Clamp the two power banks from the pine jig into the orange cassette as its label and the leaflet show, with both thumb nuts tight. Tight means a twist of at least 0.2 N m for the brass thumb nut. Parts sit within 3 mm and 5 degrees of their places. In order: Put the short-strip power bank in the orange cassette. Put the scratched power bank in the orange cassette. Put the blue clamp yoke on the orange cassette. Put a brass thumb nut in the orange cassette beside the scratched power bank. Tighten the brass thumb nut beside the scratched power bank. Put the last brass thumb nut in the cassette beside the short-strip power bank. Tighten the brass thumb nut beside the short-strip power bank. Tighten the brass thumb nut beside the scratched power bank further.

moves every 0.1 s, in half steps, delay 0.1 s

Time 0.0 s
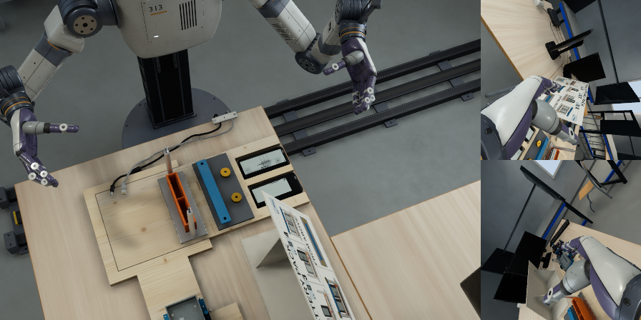C560 R415746391594503466466524409096t515488623i521606624m504606625r487607622l472604602e353811465 L568750438442497419427458554096t515512623i521394624m504394625r487393622l472396602e566818522

hold
R500496500 L500496500
R500488500e500488500 L500488500e500488500
R500476500e500474502 L500476500e498474500
R500462500e502462502 L500462500e498462502
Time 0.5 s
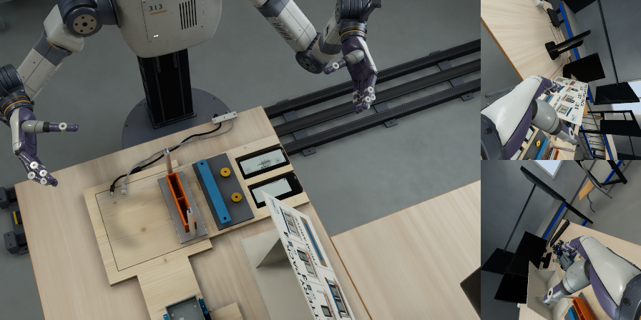C560 R415745391594503466467524409096t515488623i521606624m504606625r487607622l472604602e352810465 L568749437442497419427458554096t515512623i521394624m504394625r487393622l472396602e567817521

R500452502e500454498 L500452502e502452500
R500442500e495444493 L500442500e507446495
R500446500e495448495 L500446500e505448495
R500452500e498452498 L500452500e502454498
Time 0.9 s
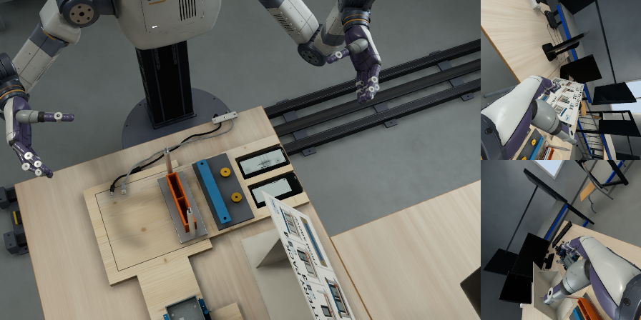C560 R415735391594503466467524409096t515488623i521606624m504606625r487607622l472604602e352801464 L568739438442497419427458554096t515512623i521394624m504394625r487393622l472396602e567808521

R500456500e500456500 L500456500e500456500
R500456500e500456500 L500456500e500456500
R500456500e500456500 L500454500e500456500
R500454500e500454500 L500454500e500454500
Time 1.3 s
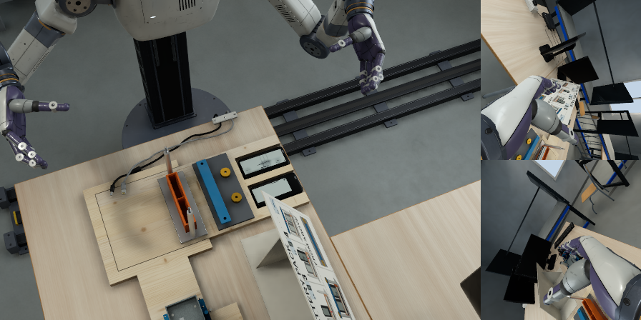C560 R415726391594503466467524409096t515488623i521606624m504606625r487607622l472604602e352791464 L568730438442497419427458554096t515512623i521394624m504394625r487393622l472396602e568799521

R500454500e500454500 L500456500e500454500
R500456500e500456500 L500456500e500456500
R500458500e500458502 L500458500e498458500
R500458500e500458502 L500456500e498456500
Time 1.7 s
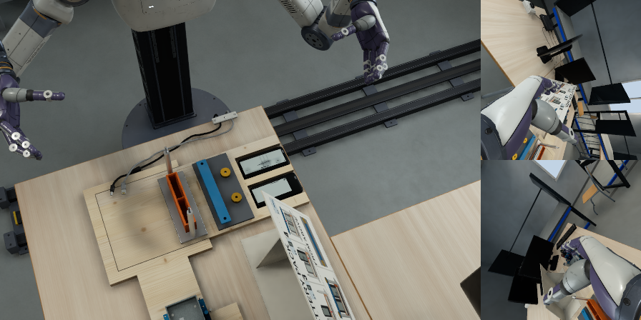C560 R415715391594503466467524409096t515488623i521606624m504606625r487607622l472604602e352780464 L568719438442497419427458554096t515512623i521394624m504394625r487393622l472396602e568788521

R500456500e502456500 L500456500e500456502
R500456500e502456500 L500456500e500456502
R500458500e502458502 L500460500e498458502
R500466500e503464508 L500466500e493464505
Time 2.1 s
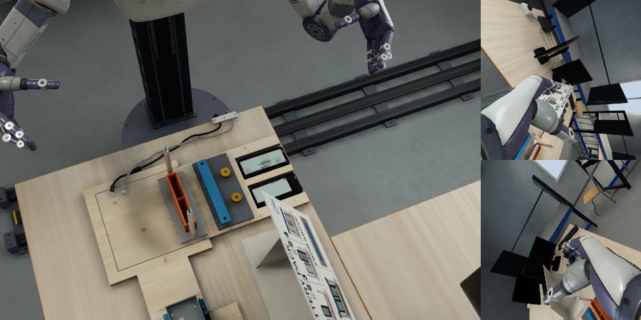C560 R415708391594503466467524409096t515488623i521606624m504606625r487607622l472604602e352773464 L568712438442497419427458554096t515512623i521394624m504394625r487393622l472396602e568781521

R500476500e505474507 L500476500e493472505
Re503488506 L500488500e495486505
hold
hold
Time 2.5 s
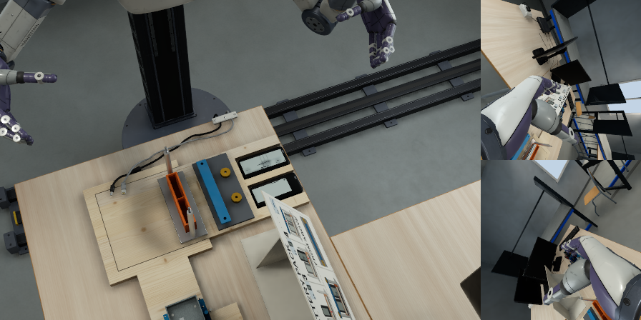C560 R415704391594503466466524409096t515488623i521606624m504606625r487607622l472604602e353768465 L568708438442497418427458554096t515512623i521394624m504394625r487393622l472396602e566775522

hold
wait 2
R500498500 Lt505497501i500497499m500499500
Lt534476501i501487494m500492499r500497499
Lt557446489i503478488m500478495r499488496l498496497
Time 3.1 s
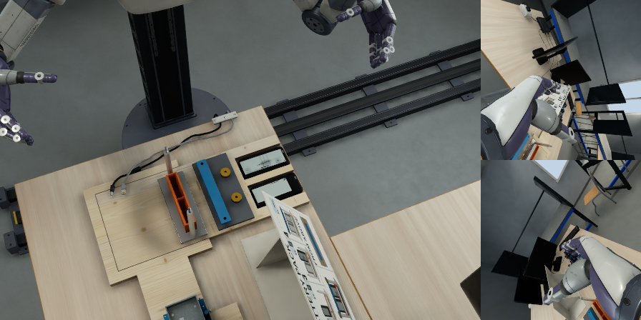C560 R415704391594503466467524409096t515488623i521606624m504606625r487607622l472604602e353768465 L568708438442497419427458554096t516511623i521394624m504394625r487393622l472396602e566775522

Lt553420469i505468477m500465486r497476488l494493495
Lt515412454i504476481m500468484r496473484l491487489
Lt485434462m500480487r497481487l490484486
Li501496495m501490491r498488490l494489489
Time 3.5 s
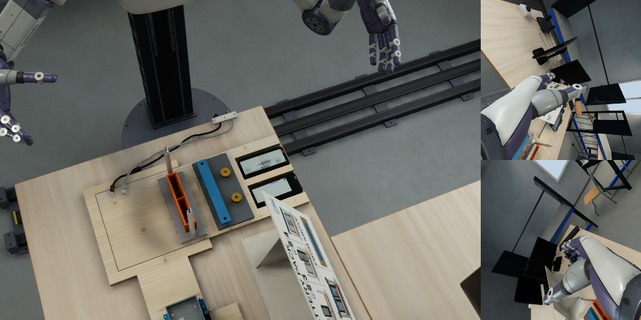C560 R415704391594503466467524409096t515488623i521606624m504606625r487607622l472604602e353768465 L568708438442497419427458554057t581432595i525363604m504359613r485370611l467391599e566775522

Lt487490496i499502502m500497496
Lt495506506i494523518m500521513r500506505l499499499
Lt494521512i491556528m499572517r502546519l501520512
Lt484534511i492579521m501599483r505588501l509560509
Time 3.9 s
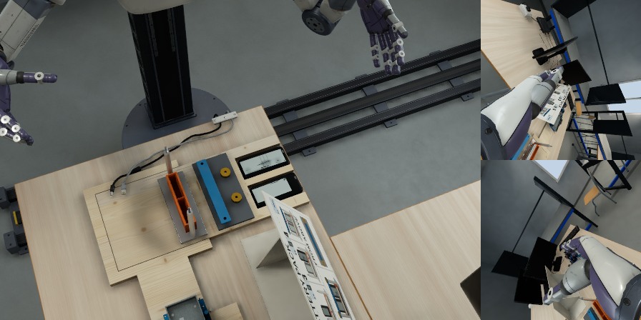C560 R415704391594503466467524409096t515488623i521606624m504606625r487607622l472604602e353768465 L568708438442497418427458554025t558400578i524365606m504355609r483360603l462382591e566775522

Lt472543501i498569506m503578453r506586463l515576480
Lt471537493r505551446l513554458
Lt480524495i501514497m501506479l509520464
Lt490511496i500503499m500501494l503502485
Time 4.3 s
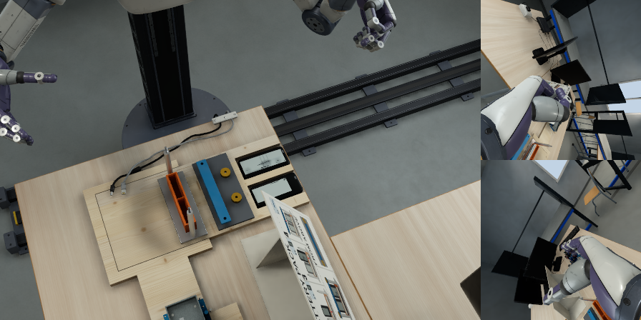C560 R415704391594503466467524409096t515488623i521606624m504606625r487607622l472604602e353768465 L568708438442497419427458554000t532444585i518448626m506456580r489458580l475460578e566775522

Lt496502497i500503499m500500498l501500494
Lt499501498
Ri501500500r500492501l500499501 Lt499501498
Ri502500500m501500500r500462496l502480507 Ll500500499
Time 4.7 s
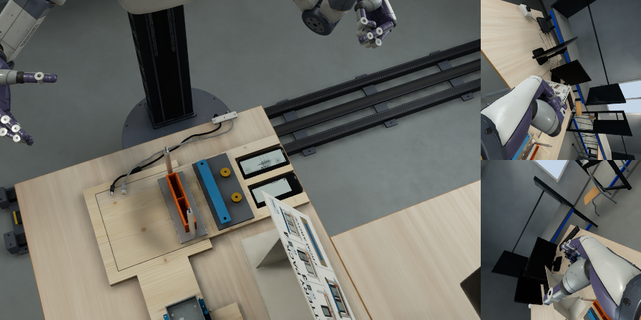C560 R415704391594503466467524409096t515488623i521606624m504606625r487607622l472604602e353768465 L568708438442497419427458554000t522455582i517452625m506456574r490460566l478461561e566775522

Rm502500500r502437471l505448498
Rm502500500r502447450l507438471
Ri501500500r502474451l505459452
Rr501495473l502486462
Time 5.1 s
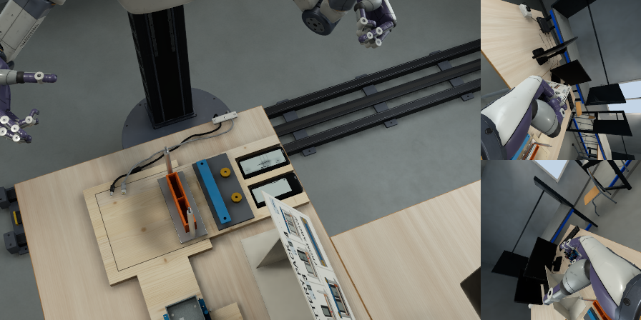C560 R415704391594503466467524409096t515488623i523606624m506606625r489544594l477552600e353768465 L568708438442497419427458554000t522456580i518452625m506456574r490460566l478461560e566775522

Rl500500483
hold
R504502502506498499500t500503501i500495501m500498500r500501498l501501497 L498504498500500498500
R510508503516494496500t500513504i500490503m500493501r500500497l501500497 L496510497502502496500
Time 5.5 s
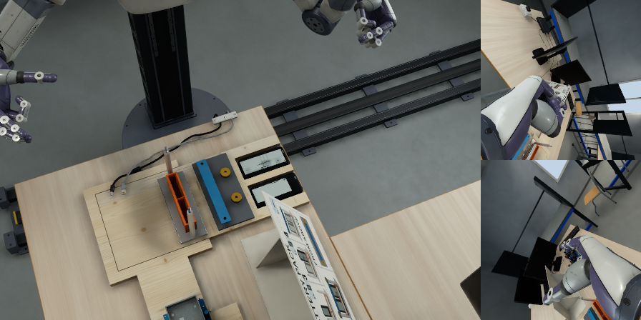C560 R415704391594503466467524409096t515488623i524605624m506606625r490539567l478538561e353768465 L568708438442497419427458554000t522456580i518452625m506456574r490460566l478461560e566775522

R518514502532488494500t500510501i500488501m500490500r500501499l500500499 L491520493501502492500
R527520503545482490500t500511500i500496500m500489500 L487530492501502488500
R533524504555478489500t500507499i500493499m500489500 L482540488502504484500
R537528506557478489500t500509499i500492499m500488500 L478548485504506481500
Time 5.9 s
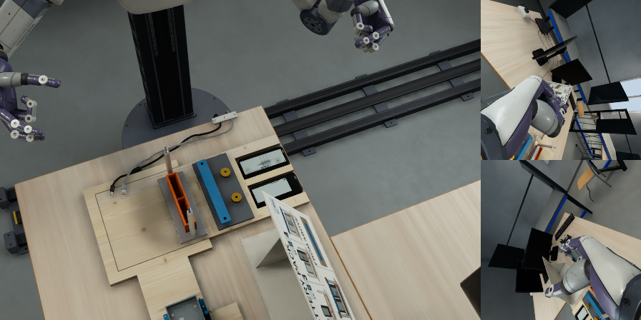C560 R419706392596505474475543413080t515500625i524593626m506596626r490540566l478539559e350763462 L567711437441500419425462554000t522456580i518452625m506456574r490460566l478461560e565777524

R537528506559478489500t500512500i500491500m500488500 L476554483504506479500
R537528506559480491500t500512500i500490500m500488500 L474558481503506477500
R537530506562482495500t500511500i500489500m500488500e496458466 L474560481505506475500
R539530507562484496500t500510500i500489500m500489500e503460461 L474560481505506473500
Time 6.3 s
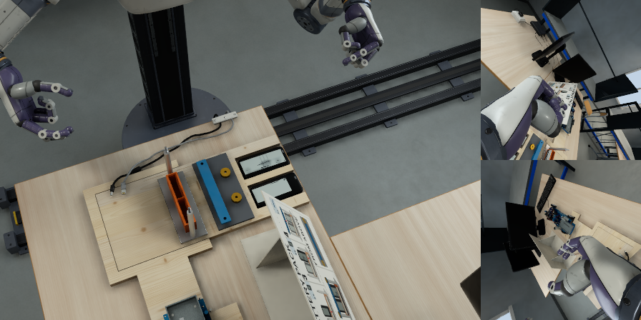C560 R426712393599504491491576435055t515512625i524584626m506582626r490541566l478539560e347754456 L562722433439510422423471557000t522456580i518452625m506456574r490460566l478461560e561781528

R543530509563486500500t500508500i500495500m500494500 L474558481503506473500
R543532509563488504500t500502500i500494500m500496500 L474558481503508473500
R543532509563492506500i500498500 L474558481505508473500
R545532509563496506500t500505499i500494499m500495499r500500499l501501499 L472560481505508473500
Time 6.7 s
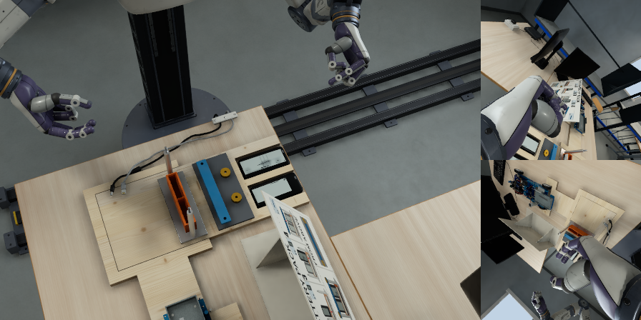C560 R435718395600505502496596473036t515522625i524574626m506571626r490541566l478539560e348747449 L556734430438524425421484560000t522456580i518452625m506456574r490460566l478461560e558784533

R548532510562500511500t500502500i500498500m500500499r500499500l501500500 L471560479505508473500
R548532512562504513500t500506499i500496499m500498499r500500499l500500499e547502458 L471558479503508471500
R548532512560508515500t500499500i500501500m500502500r500500501l500500501 L474558481503510471500
R548534512560512517500 L472558481505510471500
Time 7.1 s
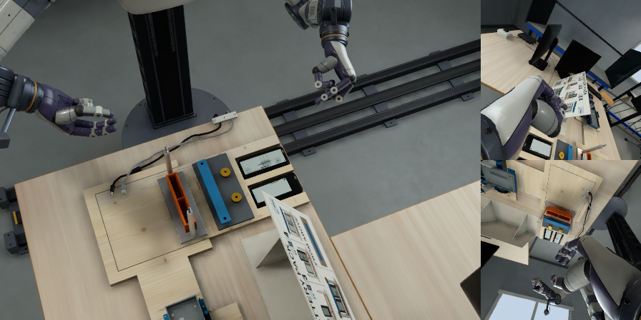C560 R444725398599509506490598516030t515525624i524569625m506569625r490540565l479539559e355744440 L551747426440538429423497564000t522456580i518452625m506456574r490460566l478461560e556785537

R546532513558518517500 L474560481505510471500
R548532514557522519500 L472558481502510469500
R546532515555526520500 L472558481502512469500
R546530515553530520500 L472558481504512469500
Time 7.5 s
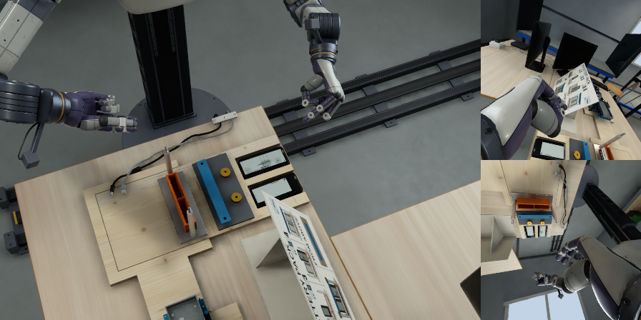C560 R453732400598520500483582555031t515524624i524570625m506570625r490540566l479539560e364745434 L546759422444551435429511569000t522456580i518452625m506456574r490460566l478461560e555786539

R546530515551536518500 L472560481504514469500
R544528515549538518500 L472560481502514469500
R544528515547540519500 L472558481502514468500
R544526513544542517500 L472558481502514468500
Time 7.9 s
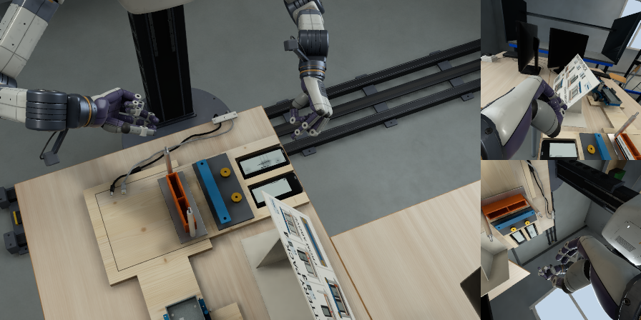C560 R462738402593535487491555583032t515524624i524570625m506570625r490540566l479539560e368747432 L540772418451564441439524576000t522456580i518452625m506456574r490460566l478461560e555786539

R544526513544544515500 L469560480502516468500
R542526513546546513500 L469560480502516468500
R542526513543546509500 L469558480502518468500
R540526513541546507500e509522507 L472558481502518468500
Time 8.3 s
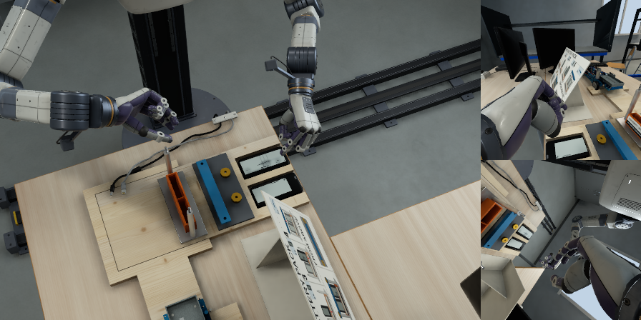C560 R471744404582551474514527595032t515524624i524570625m506570625r490540566l479539560e371749431 L534784415461575447455535582000t522456580i518452625m506456574r490460566l478461560e555786537

R542526513543548505500 L472560481500518468500
R542526513543548503500 L472560481500520470500
R542528511542548501500 L470560482500520470500
R540528511544546497500 L472558481500520468500
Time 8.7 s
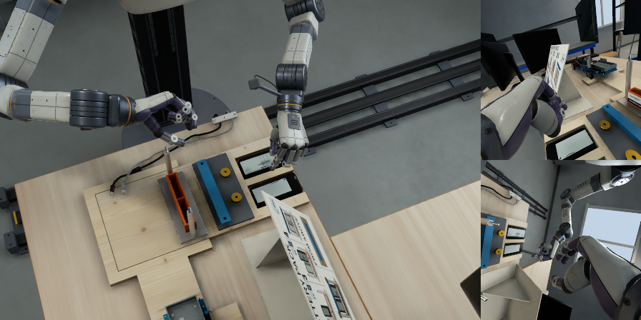C560 R479750407570563466544500590032t515524624i524570625m506570625r490540566l479539560e373753433 L529796411472583452474542587000t522456580i518452625m506456574r490460566l478461560e555786534

R542528511543546493500 L470558482498520468500
R541528509545546490500 L472558483498522470500
R541528509543544487500 L474552485499520474500
R542530511542544485500 L478546487499518476500
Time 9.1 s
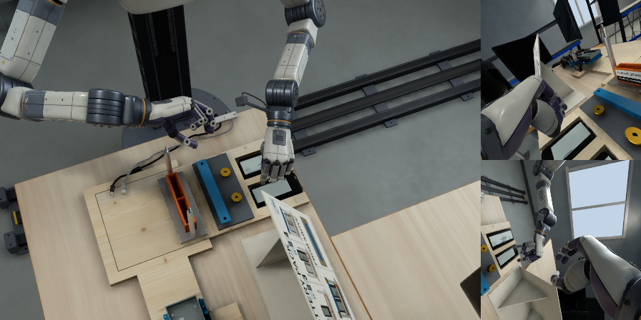C560 R487756409561571466569474567032t515524624i524570625m506570625r490540566l479539560e374758435 L523808408484587454497546589000t522456580i518452625m506456574r490460566l478461560e555785530

R535526510539538485500 L482536488500514480500
R529520509531530488500 L487528492500510486500
R519514504519520492500 L491516495499506492500
hold
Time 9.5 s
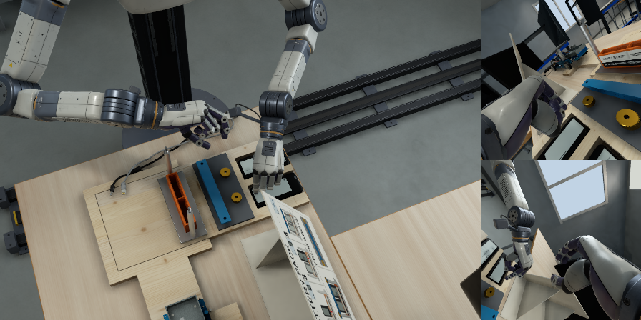C560 R494761410559575469580453538032t515524624i524570625m506570625r490540566l479539560e376765440 L520816405492589455513545588000t522456580i518452625m506456574r490460566l478461560e555784526

R500500500502504500500
R498498500
R500500500500500500500
hold
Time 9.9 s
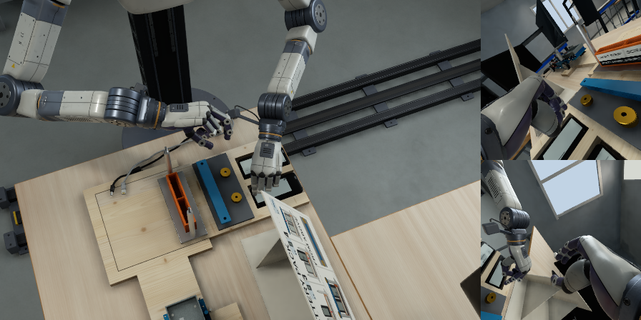C560 R495762411559575469581450532032t515524624i524570625m506570625r490540566l479539560e376766441 L519817405492589455514546588000t522456580i518452625m506456574r490460566l478461560e555784525

hold
hold
Re489482489
Re477460477
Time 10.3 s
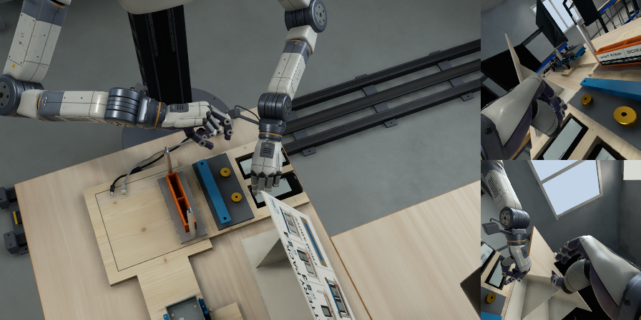C560 R495762411559575470580450532032t515524624i524570625m506570625r490540566l479539560e376766441 L519817405492589455514546588000t522456580i518452625m506456574r490460566l478461560e555784525

Re472444471
Re472440471
Re477442475
Re481450478
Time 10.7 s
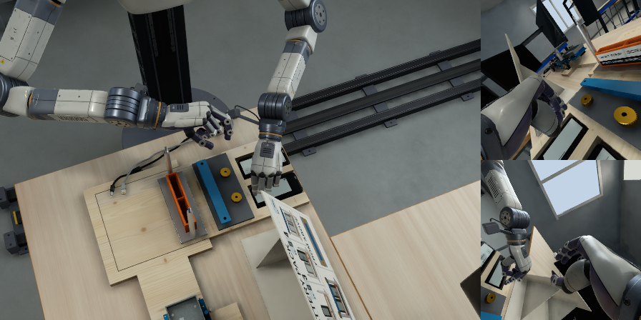C560 R495762411559575469580450532032t515524624i524570625m506570625r490540566l479539560e372757436 L519817405492589455514546588000t522456580i518452625m506456574r490460566l478461560e555784525

hold
hold
hold
L498510502498490498500
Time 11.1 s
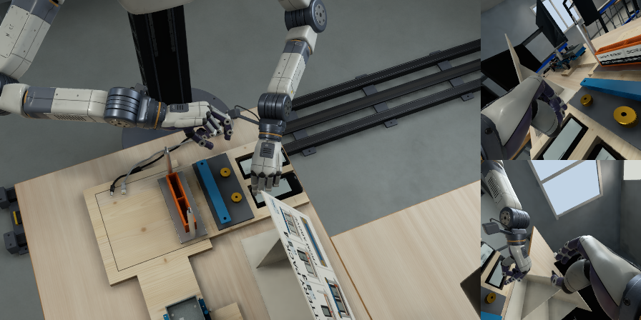C560 R495762411559575470580450532032t515524624i524570625m506570625r490540566l479539560e369750433 L519817405492589455514546588000t522456580i518452625m506456574r490460566l478461560e555784525

L498522504494480499500
L495534507492474501500
R498500500 L497538506492474501500
L497542504496480498500
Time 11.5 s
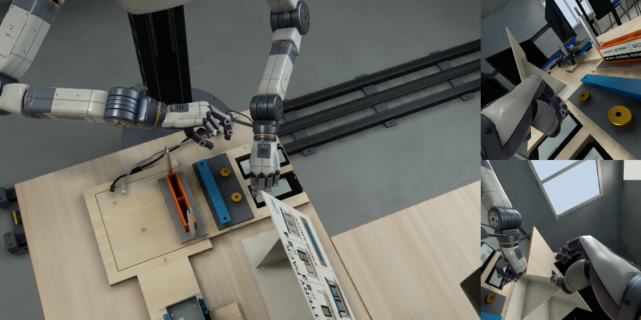C560 R495762411559575470580450532032t515524624i524570625m506570625r490540566l479539560e369750433 L519821406498587451503549587000t522456580i518452625m506456574r490460566l478461560e545790529

L498540502
L500528500
L502518502
L511522505
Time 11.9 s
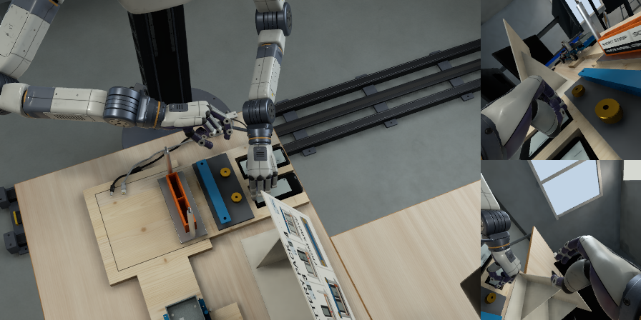C560 R495762411559575469580450532032t515524624i524570625m506570625r490540566l479539560e369750433 L519826406502586449498551586000t522456580i517452625m506456574r490460566l478461560e534794532

L521524508i500501500
L538524514
L553522520
L561516525i500504499
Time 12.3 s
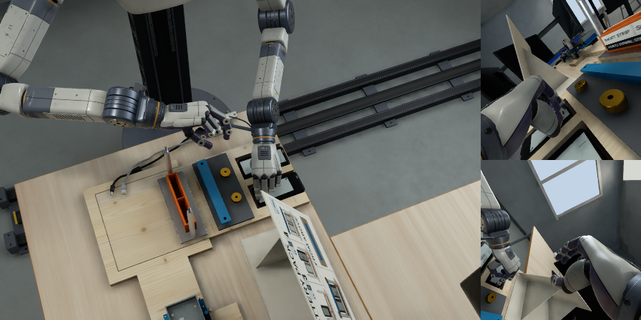C560 R495762411559575470580450532032t515524624i524570625m506570625r490540566l479539560e369750433 L524827408502586449498551586000t522456580i517449626m506456574r490460566l478461560e538794535

L562516529i500505498
L551516524i500506498
L536512516i501506498
L521498509i501506498e527488507
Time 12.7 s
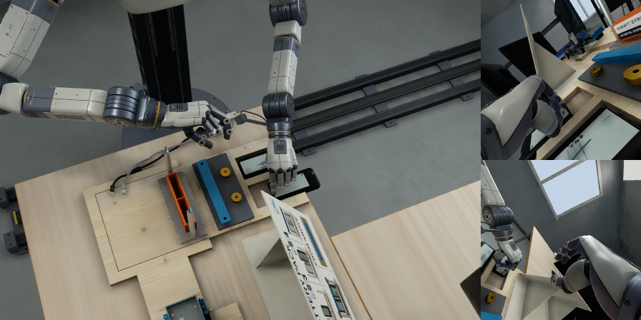C560 R495762411559575469580450532032t515524624i524570625m506570625r490540566l479539560e369750433 L533827412502586449498551586000t522456580i516447626m506456574r490460566l478461560e544791538

L513478506e529488503
L517456506i501509497e537482506
L526440511i500503499
L540442517i500499500
